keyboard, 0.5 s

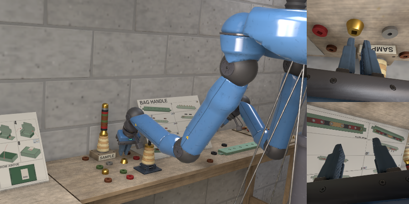R 314 494 1794, -65 74 17, -25 0 -97, 52. L -93 565 1596, -20 87 44, -91 0 -42, 15. Base. Camera 622, 2 20 98, 100 -8 0

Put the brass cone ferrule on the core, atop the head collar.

L> a8 f19 w5 i6 q1 l15
